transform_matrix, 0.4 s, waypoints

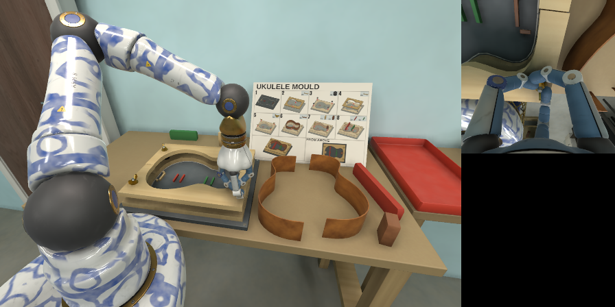R 331 -183 69, -2 -1 -100, -42 -91 2, 12, tips 0 -7 131, 10 -12 130, -4 18 131. Base. Camera -117 -280 463, 84 20 -51, 21 -98 -4
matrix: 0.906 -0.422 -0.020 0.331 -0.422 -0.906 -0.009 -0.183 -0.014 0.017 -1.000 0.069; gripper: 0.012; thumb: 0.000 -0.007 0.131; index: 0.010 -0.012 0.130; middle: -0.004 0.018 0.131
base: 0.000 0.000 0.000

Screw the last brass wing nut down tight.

matrix: 0.910 -0.415 -0.002 0.328 -0.415 -0.910 -0.002 -0.184 -0.001 0.002 -1.000 0.069; gripper: 0.023; thumb: 0.000 -0.024 0.133; index: 0.025 0.009 0.132; middle: -0.018 0.016 0.132
